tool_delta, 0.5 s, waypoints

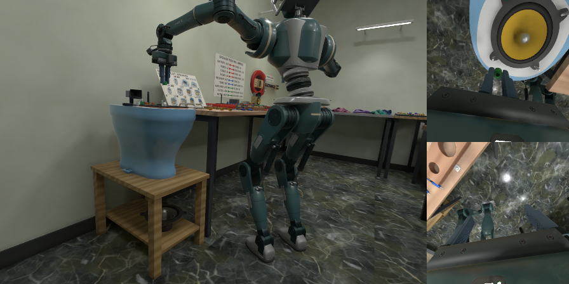R 548 -177 1618, 0 100 -1, 91 0 42, 110. L -230 -87 1030, 0 100 1, 60 -1 80, 17. Base. Camera 846, 1 18 98, 100 -5 0

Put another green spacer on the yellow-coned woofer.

R500500500500500500500 L499486540501500500483 B500500500
